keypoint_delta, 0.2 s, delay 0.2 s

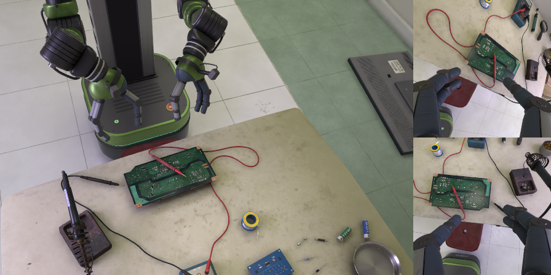R -155 814 551, 26 82 -51, -83 -8 -55, 75, tips 0 -46 145, 12 45 147, -12 45 147. L 18 831 627, 2 82 -57, -67 -41 -62, 75, tips 0 47 145, 12 -45 146, -12 -45 146. Camera 971, 6 84 55, 100 -8 0

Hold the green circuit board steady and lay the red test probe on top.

done
